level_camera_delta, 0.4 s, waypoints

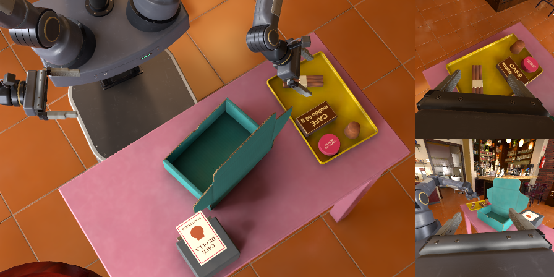R -378 1523 660, 100 7 2, 2 -9 -100, 110. L 254 1721 797, 63 76 -13, -11 -8 -99, 110. Base. Camera 1813, -2 94 33, 100 2 0

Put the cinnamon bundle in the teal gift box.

R500500500500500500500 L496493517502487500500
